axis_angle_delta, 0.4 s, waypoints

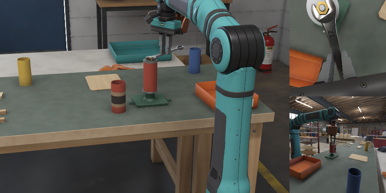R 593 145 1081, 1 1 -100, 67 74 1, 17. Camera -1025 276 1537, 93 -3 -37, -3 -100 1

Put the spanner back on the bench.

position: 2.2 -1.0 0.3; rotation: -0.13 0.25 0.96 1.6; gripper: 0.0
